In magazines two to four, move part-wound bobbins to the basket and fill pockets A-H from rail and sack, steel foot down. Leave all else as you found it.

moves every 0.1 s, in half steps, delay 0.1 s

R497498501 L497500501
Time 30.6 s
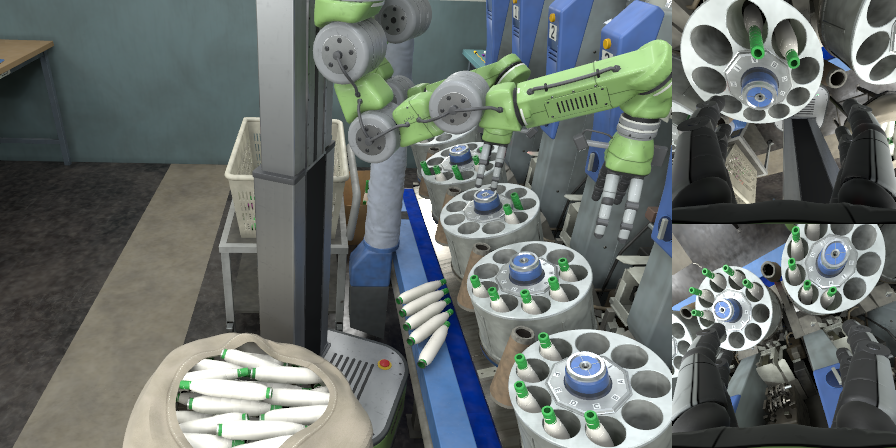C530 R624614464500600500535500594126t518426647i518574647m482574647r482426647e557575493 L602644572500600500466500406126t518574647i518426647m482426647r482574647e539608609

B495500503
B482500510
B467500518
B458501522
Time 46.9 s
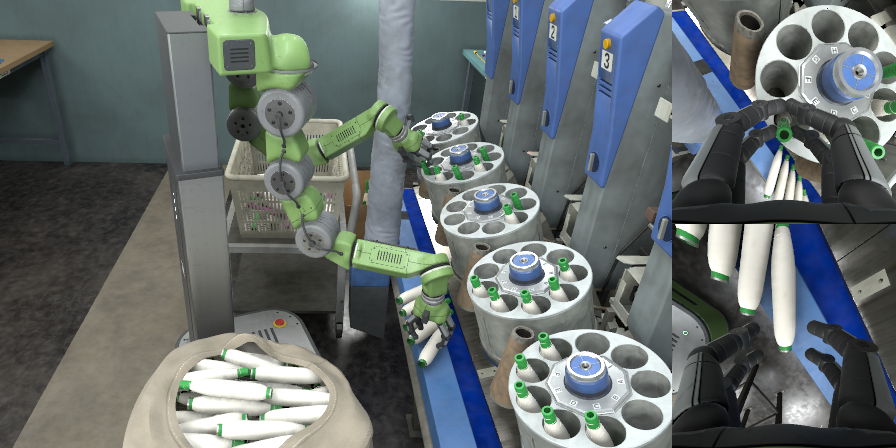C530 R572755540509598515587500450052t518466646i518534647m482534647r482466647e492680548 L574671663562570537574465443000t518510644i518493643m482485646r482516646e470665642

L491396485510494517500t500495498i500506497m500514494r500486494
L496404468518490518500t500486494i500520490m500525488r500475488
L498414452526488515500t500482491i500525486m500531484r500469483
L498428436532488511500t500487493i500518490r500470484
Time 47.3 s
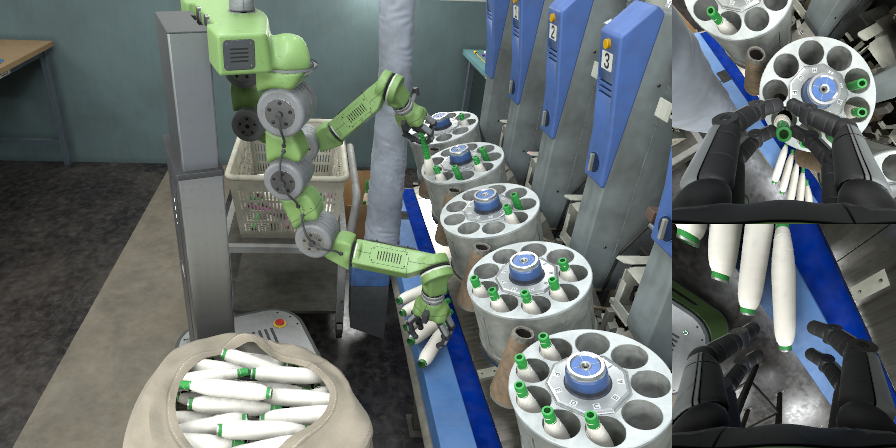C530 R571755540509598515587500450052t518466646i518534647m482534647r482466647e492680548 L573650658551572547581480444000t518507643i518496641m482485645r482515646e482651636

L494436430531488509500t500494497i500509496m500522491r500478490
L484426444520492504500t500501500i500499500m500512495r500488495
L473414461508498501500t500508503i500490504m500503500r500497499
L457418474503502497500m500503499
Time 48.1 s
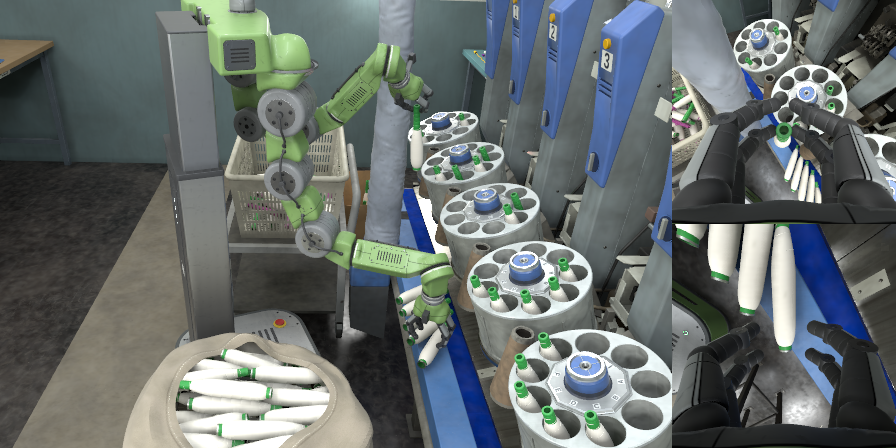C530 R572755540509598516587500450052t518466646i518534647m482534647r482466647e492680548 L556623641549561563583491444000t518508643i518495641m482485646r482515646e474640626

L401542531t500491496i500513494m500526487r500474487
L409550538499496502500t500498499i500503499m500517493r500483493
L413554542498494504500t500505502i500494503m500507498r500493498
L417556548498490506500t500508502i500490504m500503499r500497499
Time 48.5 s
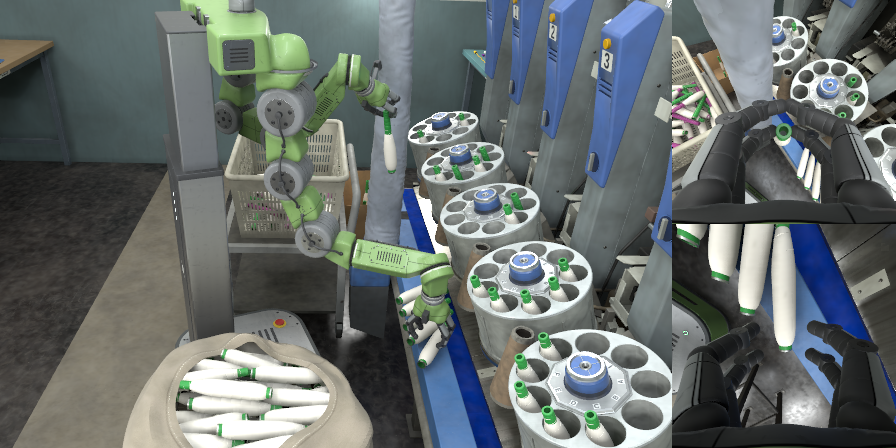C530 R571754540509598516587500450052t518466646i518534647m482534647r482466647e492680548 L536631648550560563583490445000t518508643i518496641m482485646r482515646e455651634

L423554557497488507500t500506502
L429550568496482509500t500496498i500505498m500515494r500485494
L436546577497478507500t500485493i500520489m500526487r500474487
L454534589500472504500t500482491i500525485m500531483r500469483
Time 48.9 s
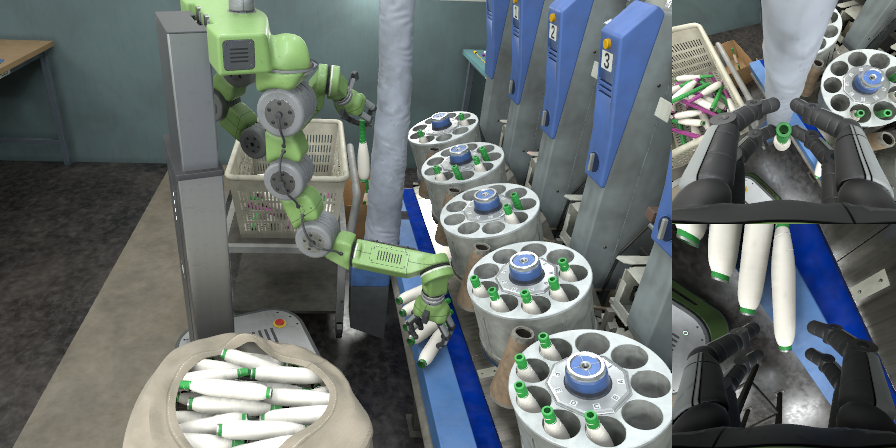C530 R571754540509598516587500450052t518466646i518534647m482534647r482466647e492680548 L520643661540564566588492453004t518511643i518491643m482485646r482515646e441656642

L471524601501468503500t500487494i500518490m500530484r500470484
L488512608501466503500t500495498i500508496m500522490r500478490
L496502609502466501500t500502501i500499501m500512495r500488495
Re500498500 L498496610503470499500t500508503i500490504m500503499r500497499e550510510
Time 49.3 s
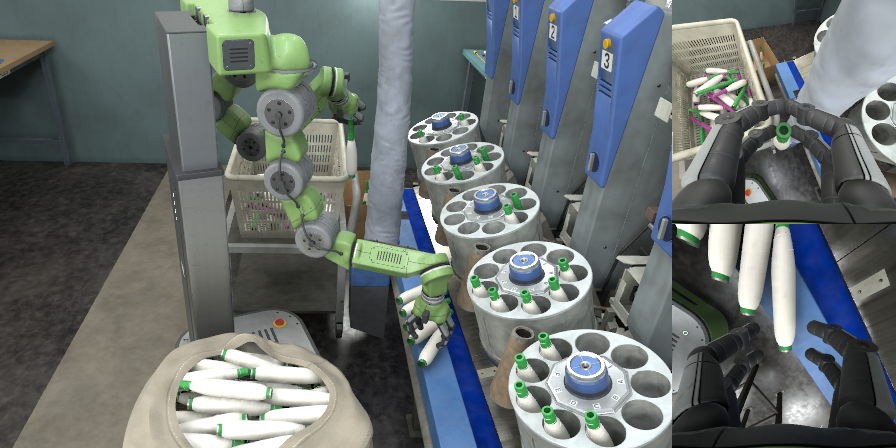C530 R571754540509598515587500450052t518466646i518534647m482534647r482466647e492680548 L515647683523564573597494474000t518507642i518496641m482485646r482514646e444658643

L494494610503472499500t500508503i500490504
L485492609500472500500t500502501i500497501m500509497r500492497
L477494607498474499500t500490495i500514493m500521491r500479491
L466500603496474500500t500481491i500526486m500531484r500469484
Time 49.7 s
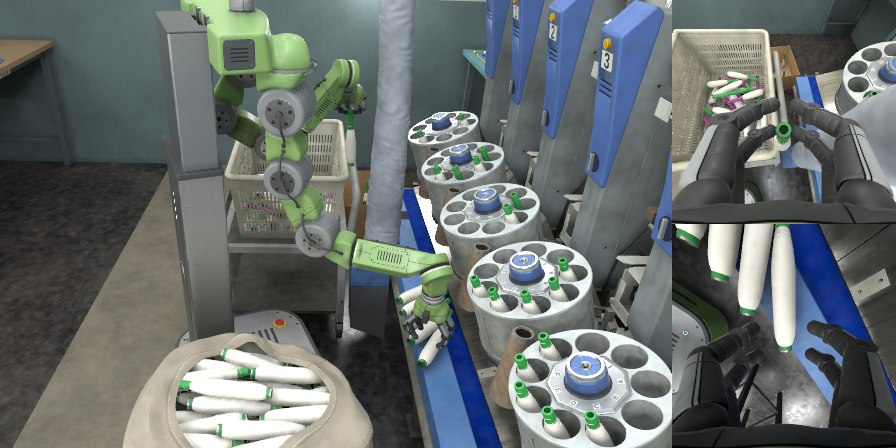C530 R571755540509598515587500450052t518466646i518534647m482534647r482466647e492680548 L513645706507564576600495496009t518513645i518489644m482485646r482515646e455658648

L456508601493474501500i500522488
L446520595488476502500t500491496i500513494m500526487r500474487
L437532584485476505500t500498499i500503499m500517493r500483493
L432548569481474505500t500505502i500494503m500507498r500493498
